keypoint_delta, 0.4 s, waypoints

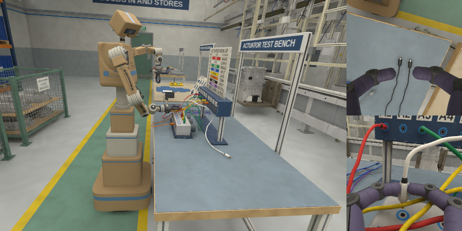R 87 417 1478, 95 -3 30, 30 -6 -95, 7, tips 0 -12 130, 0 11 131. L -140 310 1945, 0 100 -1, -38 1 92, 22, tips 0 19 130, 0 -19 131. Base. Camera 550, 2 32 95, 100 -5 0

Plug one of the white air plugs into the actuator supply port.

R499501500501498494497499507t500512492i500481487 L500500500500500500500500500t500500500i500499500 B500500500
